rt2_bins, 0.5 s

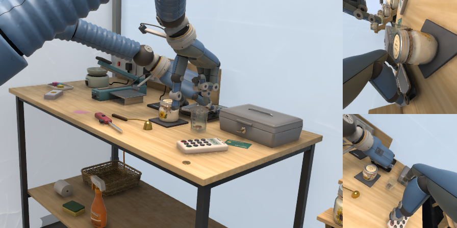R 818 -134 139, 0 0 -100, 100 0 0, 86, tips 27 -2 198, 26 150 202, 11 70 120, -18 65 106. L 1065 49 39, 74 9 -67, -13 99 0, 81, tips 25 -3 198, 27 -148 200, 11 -72 101, -18 -69 90. Camera -172 -1029 459, 68 68 -27, 72 -70 5

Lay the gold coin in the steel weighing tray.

0 84 91 115 128 124 130 158 128 142 128 128 116 128 128 128 128 128 128 128 121 133 167 114 140 146 106 129 133 128 128 124 128 128 130 139 128 130 137
